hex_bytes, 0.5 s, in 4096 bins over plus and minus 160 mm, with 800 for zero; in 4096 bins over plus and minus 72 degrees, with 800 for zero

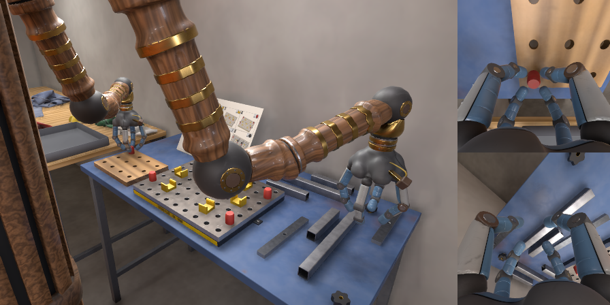R 362 449 666, 0 100 0, -74 0 67, 59, tips 0 -40 179, 39 0 179, 0 40 179, -40 0 179. L -458 548 1338, 0 100 0, 5 0 -100, 41, tips 0 30 178, 31 0 179, 0 -31 179, -30 0 179. Base. Camera 1454, 0 39 92, 100 -1 0

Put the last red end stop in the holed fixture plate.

800800800800800800B1D8008008008008008008008008008008008007FB7FD874800800800D0D8007D980D7C78007FD8008377FE841800801800800800
